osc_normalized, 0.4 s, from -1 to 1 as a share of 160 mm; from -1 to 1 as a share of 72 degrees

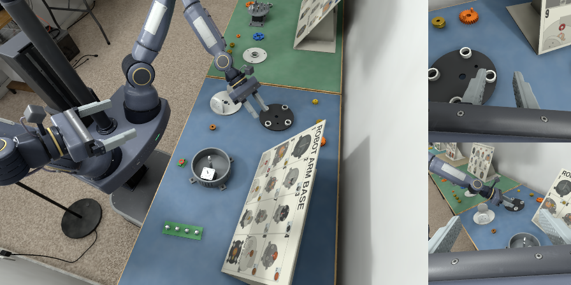R 332 -125 379, 37 88 -28, 92 -39 -1, 110. L 549 258 77, 75 -29 -59, -36 -93 0, 38. Base. Camera 728 -330 813, -31 45 -84, 89 45 -9

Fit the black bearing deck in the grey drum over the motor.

[0.000, 0.000, 0.000, 0.000, 0.000, 0.000, -1.00, 0.019, 0.079, -0.027, -0.008, -0.008, 0.031, 0.32, 0.000, 0.000, 0.000]
